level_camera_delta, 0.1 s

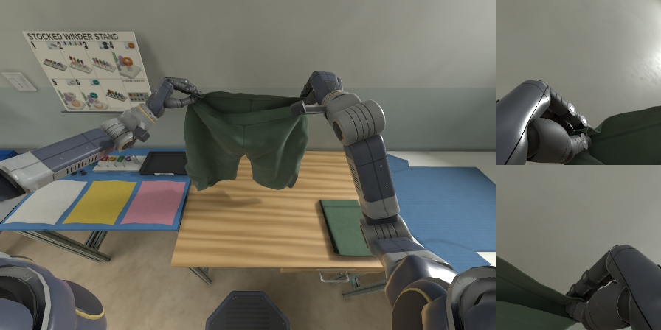R 171 263 500, -11 71 70, 6 -69 72, 0, tips 14 39 125, 22 49 125, 6 49 126, -12 47 122, -28 49 110. L -155 263 507, 78 34 52, -12 91 -40, 0, tips 15 -41 125, 22 -53 126, 3 -50 125, -12 -47 122, -28 -48 110. Base. Head 0 49. Camera 965, 0 75 66, 100 0 0

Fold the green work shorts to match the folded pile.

R500499500500500500501t505536481i497481490m499489493r500500500 L499500500500500500500t505463480i496523489m502509495 B500500500 E500500
